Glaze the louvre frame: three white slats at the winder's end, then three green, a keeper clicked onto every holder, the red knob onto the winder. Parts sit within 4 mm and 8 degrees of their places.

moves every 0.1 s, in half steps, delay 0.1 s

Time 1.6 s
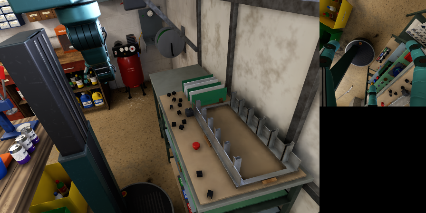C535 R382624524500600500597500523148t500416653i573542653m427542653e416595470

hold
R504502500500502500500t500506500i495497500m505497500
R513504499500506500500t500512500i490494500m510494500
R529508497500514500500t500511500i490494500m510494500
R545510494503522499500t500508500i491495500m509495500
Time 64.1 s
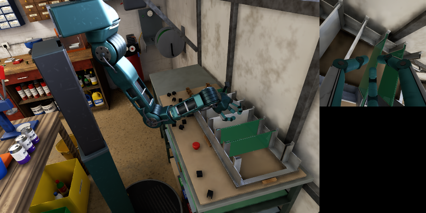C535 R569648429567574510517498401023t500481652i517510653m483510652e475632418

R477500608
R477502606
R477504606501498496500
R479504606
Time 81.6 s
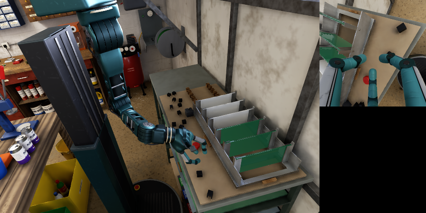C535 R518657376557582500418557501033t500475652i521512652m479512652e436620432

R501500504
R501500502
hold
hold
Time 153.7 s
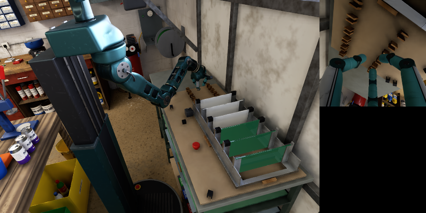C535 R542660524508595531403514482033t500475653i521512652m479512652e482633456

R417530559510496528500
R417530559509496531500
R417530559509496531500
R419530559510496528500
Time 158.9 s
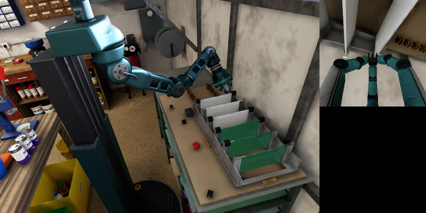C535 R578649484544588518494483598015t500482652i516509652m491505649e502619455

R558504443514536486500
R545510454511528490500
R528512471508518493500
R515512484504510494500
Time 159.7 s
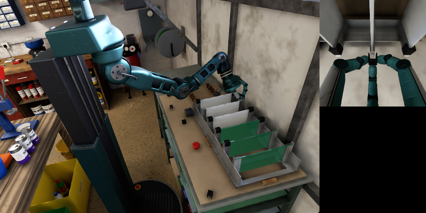C535 R593651469559580512522470593015t500482652i516509652m491505649e508618448

R500502500
R500506500
R499510498503502501500i491493495m505498497
R499516498i491493495m505498497
R500520500i491493495m505498497
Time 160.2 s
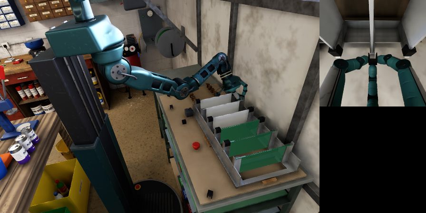C535 R593652469559580512522470593015t500482652i516509652m491505649e507618448

R500520500i491493496
R498520501i491493496
R498522501i491493495m505498497
R497524499i491493495m505498497
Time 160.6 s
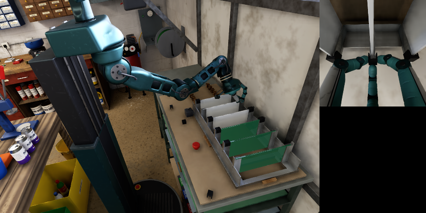C535 R593656469559580512523469592015t500482652i516509652m491505649e507619447

R493526498i491493495m506498497
R493532498i491493495m507497496
R491536499t500508497i489492495m509496495
R491542499498500505500t500510495i487492493m508495496
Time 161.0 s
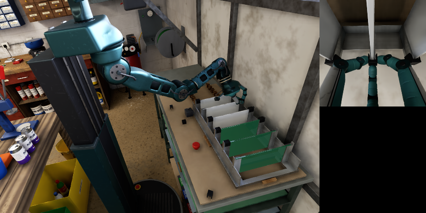C535 R593659469561578513523468592015t500482652i515509652m490506649e506620447

R491546499
R491548499
R491548499t500510496
hold
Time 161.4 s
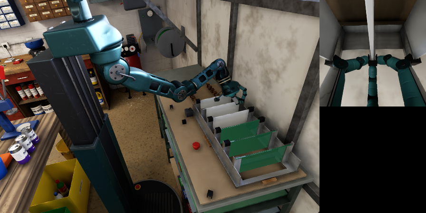C535 R593659469563577513522467592015t500483651i515509651m489506649e505621447

R491548499
hold
R491544499
R494528500
R498512501t500508497i490494495m506496497
R500500500t500503499i497498499m502499499
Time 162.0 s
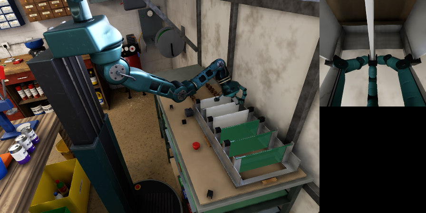C535 R593659469563577513522467592015t500483652i515509651m489506649e505621447

R500494500t500500499i501500500m499501500
R498490501t500499499m498501500
R498488501t500499499i501500499m497502500
R498482501t500498500i501501500
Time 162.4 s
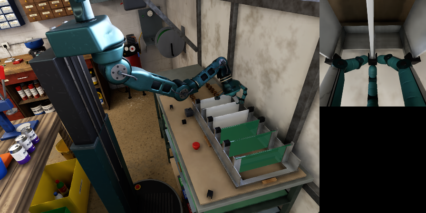C535 R593658469559580512523469592018t500480652i517510652m489506649e507619447

R500474500t500497500i503501500m497502501
R499466503498498501500
R494464506497496503500i502501500m496502501
R479474518493488505500t500499500i502501500m495503502
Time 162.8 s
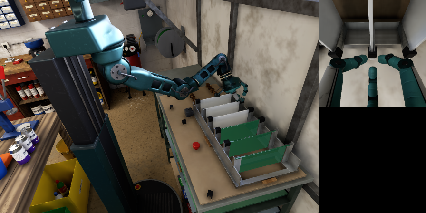C535 R593653469559580512523470592024t500477652i519511652m486508650e507618448

R462486531490478508500m495503502
R443498544485466512500t500499501m496502502
R431504557482458515500i501501501
R421510564481454518500m498501501
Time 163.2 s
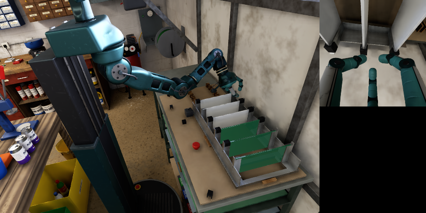C535 R587649474554583514513475596030t500476652i520512652m481511651e505619451

R416514568483450519500
R415516566485446518500
R415518566489446517500
R415518566490446514500
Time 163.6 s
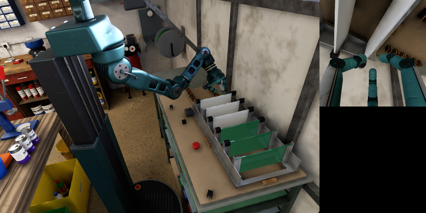C535 R567652490534592519476489596033t500476653i522512653m479512652e497623456

R415520566492444513500
R416522568497444514500
R416524568499444515500
R416524568503444514500
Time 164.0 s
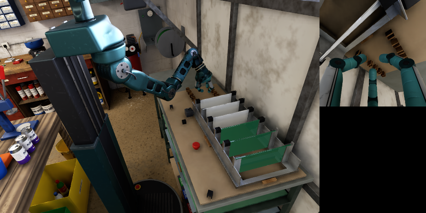C535 R549656504516596524440490580033t500476653i522512653m479512653e489626460

R417524566504444511500
R417526566508444510500
R415526566510444511500
R417526566514444510500
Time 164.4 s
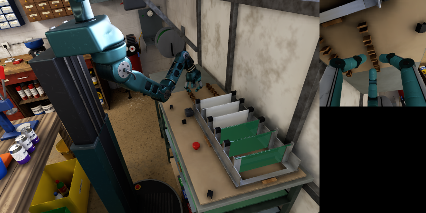C535 R530662519496596529414482548033t500476653i522512653m479512653e482629462

R417528566516444509500
R417528566518446508500
R417530566520448510500
R422530562524450508500
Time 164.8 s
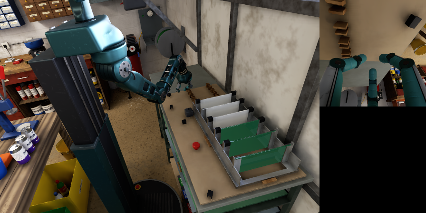C535 R514666532479592532404474513033t500476653i522512653m479512653e476632463

R427530558524454506500
R441528549521464505500
R454526538518474504500
R470522523511484502500
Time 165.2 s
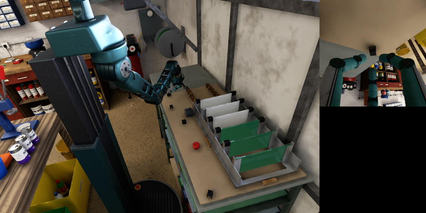C535 R496673546461585536409470471033t500476653i522512653m479512653e472633463

R485518512507490502500
R495510504
R500504500
hold
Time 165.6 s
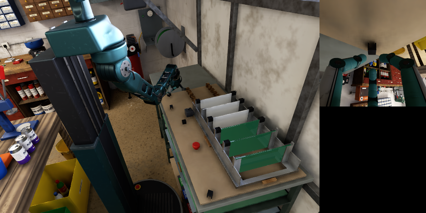C535 R491677550456582537412471461033t500476653i522512653m479512653e472633463

R500500500
R500502500
R503506501
R504514501
R503518501
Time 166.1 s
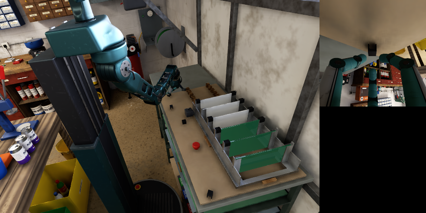C535 R492678550456582537412471462033t500476653i522512653m479512653e472633463

R500522500
R500522500
R500518500t500503500i497498500m503499500
R500510500t500506500i495497500m504497500
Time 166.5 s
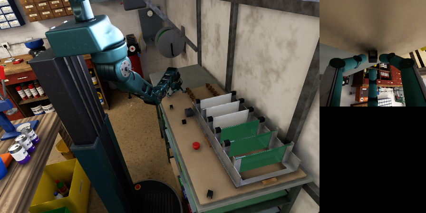C535 R492683550456582537412471462032t500476653i521512653m479512653e472633463

R500506500i495497500m505497500
Rt500506500i495497500m505497500
Rt500501500i499499500m505497500
Rt500503499i496498498m503498499
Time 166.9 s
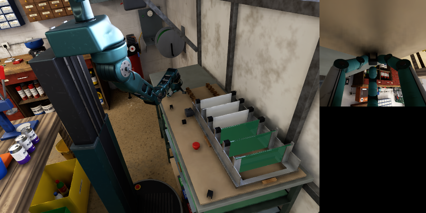C535 R492684550456582538412471462021t500481653i517510653m484509653e472633463

Rt500507497i491495495m506496496
Rt500511494i486492492m510494493
Rt500511494i486492492m510494494
R502498499t500511495m505497497
